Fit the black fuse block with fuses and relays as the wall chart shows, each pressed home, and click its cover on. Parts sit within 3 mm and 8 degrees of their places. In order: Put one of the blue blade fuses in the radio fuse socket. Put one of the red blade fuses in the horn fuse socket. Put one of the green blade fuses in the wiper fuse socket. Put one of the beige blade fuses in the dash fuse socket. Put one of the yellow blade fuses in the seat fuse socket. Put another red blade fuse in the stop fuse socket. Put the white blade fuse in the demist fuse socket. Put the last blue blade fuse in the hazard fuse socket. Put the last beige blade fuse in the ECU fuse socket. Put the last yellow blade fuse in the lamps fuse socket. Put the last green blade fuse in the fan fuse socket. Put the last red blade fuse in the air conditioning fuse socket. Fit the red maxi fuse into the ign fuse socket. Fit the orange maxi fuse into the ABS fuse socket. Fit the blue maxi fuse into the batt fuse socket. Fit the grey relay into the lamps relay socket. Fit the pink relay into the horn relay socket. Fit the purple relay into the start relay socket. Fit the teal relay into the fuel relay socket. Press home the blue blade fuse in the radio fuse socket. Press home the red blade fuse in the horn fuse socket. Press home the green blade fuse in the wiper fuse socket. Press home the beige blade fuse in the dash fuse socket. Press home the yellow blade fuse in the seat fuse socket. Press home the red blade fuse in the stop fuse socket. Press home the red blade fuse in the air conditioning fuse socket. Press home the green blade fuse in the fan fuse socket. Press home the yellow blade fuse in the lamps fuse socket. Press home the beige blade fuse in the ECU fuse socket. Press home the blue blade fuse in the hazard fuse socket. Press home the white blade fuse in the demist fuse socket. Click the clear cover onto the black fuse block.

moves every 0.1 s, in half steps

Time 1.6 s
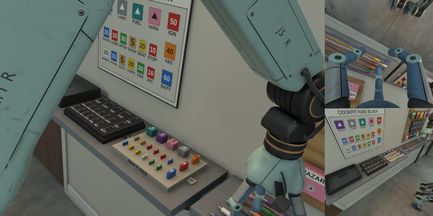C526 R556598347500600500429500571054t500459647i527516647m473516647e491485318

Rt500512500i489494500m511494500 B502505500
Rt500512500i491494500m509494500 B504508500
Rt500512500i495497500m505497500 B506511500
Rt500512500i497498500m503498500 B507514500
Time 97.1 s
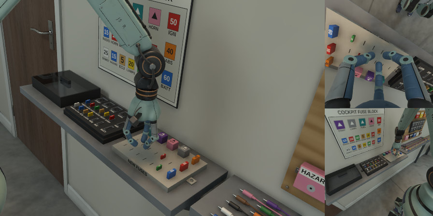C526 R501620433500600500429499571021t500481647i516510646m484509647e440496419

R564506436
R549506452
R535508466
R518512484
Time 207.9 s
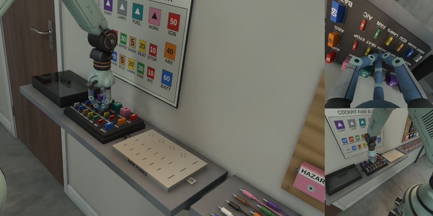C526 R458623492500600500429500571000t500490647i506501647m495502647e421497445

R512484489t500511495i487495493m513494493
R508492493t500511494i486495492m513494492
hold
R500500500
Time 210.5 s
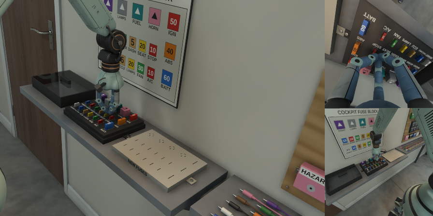C526 R467621483500600500429500571000t500491647i506501647m495502647e424496441

R517508482
R504512495t500510495i487495493m511495493
R500514500t500505497i494499497m505498497
R500514500
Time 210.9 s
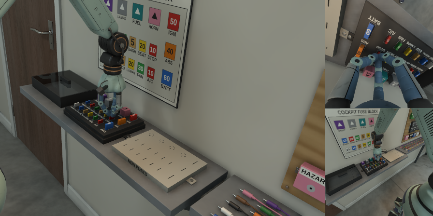C526 R468623482500600500429500571000t500490647i506500646m495502646e425496440

R500522500i495499498m504498498
R500526500t500505497i495499498
R501530498
R501532498m503499499
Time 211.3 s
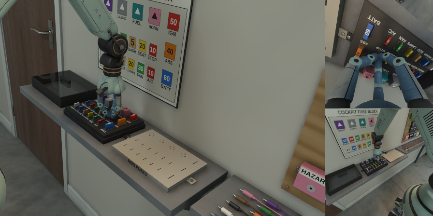C526 R468624482500600500429500571000t500489647i506500645m495501645e426497441

Ri495500499
Rt500505498i496500499
Rt500507497i493498498m506498498
Rt500511495i488496495m510496495
R501522498t500510495i489497496m509496496
R501508498t500508496i491498497m508497497
R498496496t500509496i490497497m509497497
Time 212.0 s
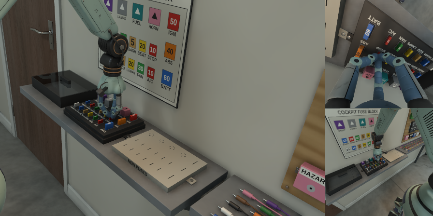C526 R468624482500600500429500571000t500490647i506500646m495501646e426497441

R489488488t500510495i489496495m510496495
R477482477t500511495i487495493m512494493
R471486469i486495493
R481494479t500511495m513494493
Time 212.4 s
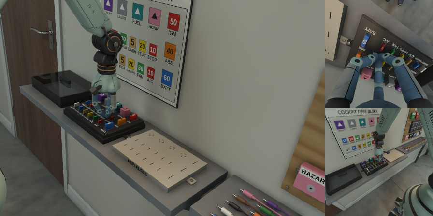C526 R464621477500600500429500571000t500491647i506501647m495502646e422493437

R494500495
Ri486495492
R498500499t500508496i490496495m509496495
R490500487t500505497i494499497m505498497
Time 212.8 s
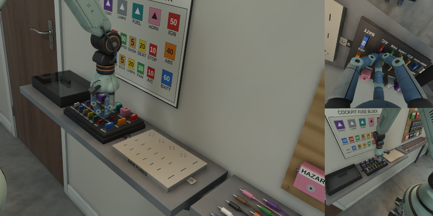C526 R463621477500600500429500571000t500491647i506501647m495502647e422492437

R479504475t500504497
R482508481i494498497m505498497
R491510493i494498497
R498514499m505498497
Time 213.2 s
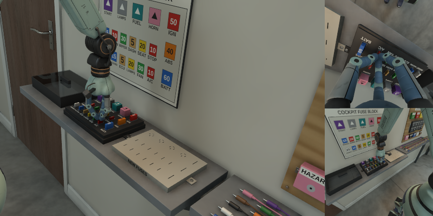C526 R460623473500600500429500571000t500490647i506501647m494502647e421491436

R500516500i495498497
R500516500m504498498
R500522500m504498498
R502524501
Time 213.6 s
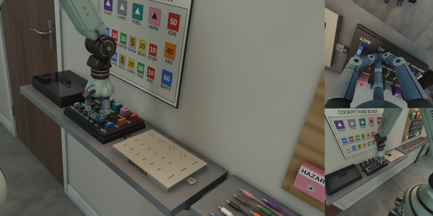C526 R460624474500600500429500571000t500490647i506500645m494501645e421492437

R501526498
R501526498i496499499m503499499
Rt500505498
Rt500506497i494499498m505498498
Rt500510496i489497496m509496496
Rt500511495i487496495m512495495
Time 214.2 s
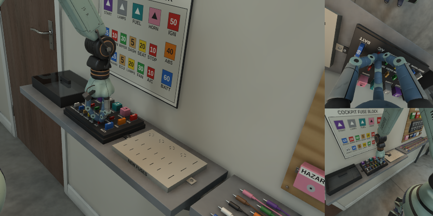C526 R460624474500600500429500571000t500490647i506500644m494501644e421492437

R501512498t500508497i491498498m508497498
R501500498t500508496i490497497m509497497
R496490505t500509495i489497495m510496495
R487484513t500510495i488496494m511495494
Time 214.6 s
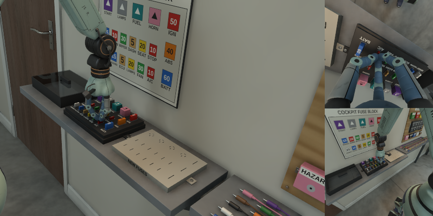C526 R460622474500600500429500571000t500490647i506501647m494502646e421492436

R477486523t500511495i486495493m513494493
R481496518
R493500509
hold
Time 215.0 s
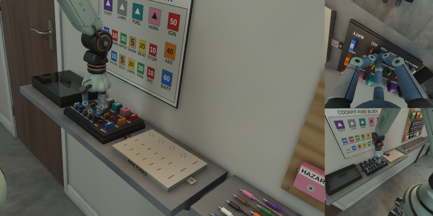C526 R456621477500600500429500571000t500491647i506501647m495502647e418491437

hold
R499500502t500505497i494498497m505498497
R492506507t500504497
R487512510i495498497m504498497
R489514507
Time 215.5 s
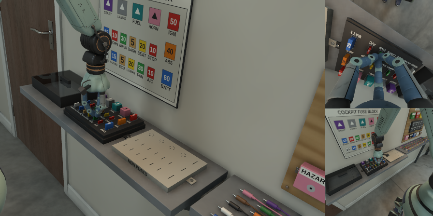C526 R455622479500600500429500571000t500490647i506501647m494502647e418491438

R496514502
R500518500
R501524498
R500528500i496500499m504499499
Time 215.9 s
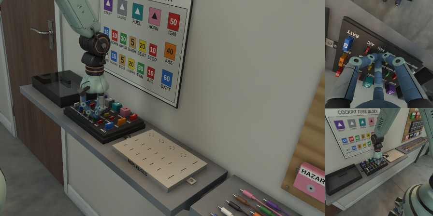C526 R455624479500600500429500571000t500489647i506499645m494501645e419492439

R500526500t500505498m503499499
hold
Ri497500499
hold
Rm502500500
R500522497t500507497i494499499m505499499
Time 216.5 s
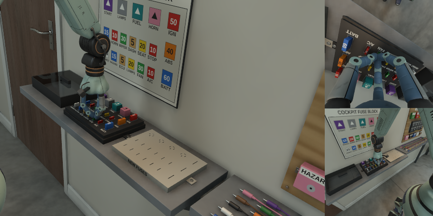C526 R455624479501600500429500571000t500489647i507499644m495500644e419492439

R500510497t500510495i489497496m509497496
R501498498t500511495i489496496m510496496
R500488500t500507496i493499497m506498497
R500482500t500499499i502504500m498503500
